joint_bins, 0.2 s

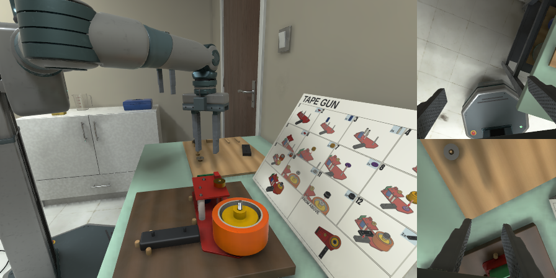R joints 114 91 -119 111 -93 86 -9, 424 -592 110, 0 -1 -100, 48 -88 1, 48. L joints 97 14 -85 92 -83 96 -101, 590 -12 240, 0 0 -100, 0 -100 0, 128. Torso joints 688. Base. Camera 57 -1098 334, 57 77 -30, 80 -60 -3

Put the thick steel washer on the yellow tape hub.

117 110 126 135 127 114 152 96 128 128 128 128 128 128 128 255 128 128 128 128
